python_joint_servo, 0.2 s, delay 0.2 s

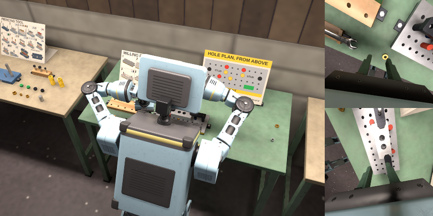R joints 131 21 -80 104 102 -101 -4, 443 -45 162, 1 0 -100, 100 0 1, 39. L joints 128 54 -86 137 -80 94 -82, 354 203 86, 0 1 -100, 25 -97 -1, 41. Torso joints 351. Base. Camera -751 -342 1468, 64 25 -73, 33 -94 -4
right.servo_j([2.291, 0.361, -1.390, 1.819, 1.789, -1.764, -0.076])
right.gripper.move(0.039)
left.servo_j([2.233, 0.942, -1.503, 2.399, -1.400, 1.637, -1.425])
left.gripper.move(0.041)
torso.move(0.351)
base.move(0.000, 0.000, 0.000)

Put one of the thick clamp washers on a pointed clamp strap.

right.servo_j([2.364, 0.680, -1.408, 2.042, 1.890, -1.769, -0.161])
left.servo_j([2.141, 0.827, -1.580, 2.412, -1.547, 1.565, -1.297])
torso.move(0.350)
